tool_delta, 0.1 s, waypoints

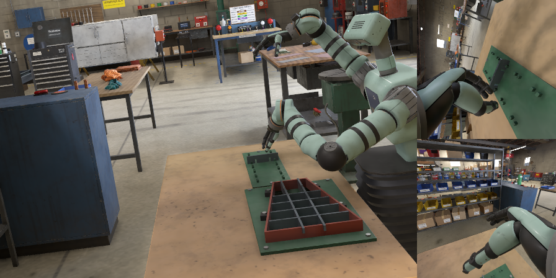R 187 214 1968, -57 67 -48, -71 -10 70, 81, tips 13 -10 103, 18 89 104, 3 90 105. L 150 559 1904, -44 90 4, 2 5 -100, 16, tips 13 -25 104, 17 -53 106, 3 -54 105. Base. Camera 646, -3 25 97, 99 13 0

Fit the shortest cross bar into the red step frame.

R500500500500500500500 L501425515500499501501t500500500i499500500m500500500 B500501501
